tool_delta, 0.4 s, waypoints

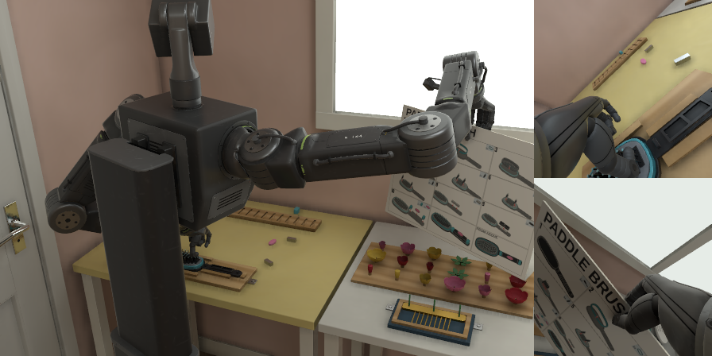R 456 476 1304, 0 100 0, 68 0 73, 0, tips 12 30 105, 16 42 105, 4 41 103, -11 38 102, -23 41 92. L -231 910 1540, 0 100 -1, -40 -1 -91, 28, tips 12 -12 90, 13 -68 91, 6 -37 62, -8 -34 56, -18 -33 50. Base. Camera 1758, -1 40 92, 100 4 0

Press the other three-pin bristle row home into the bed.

R501501499500500500500t500515494i500490496m500499499r501498499l500500500 L499500496501500500503t502503501i500500500m500501500r500501499l501500499 B500500500
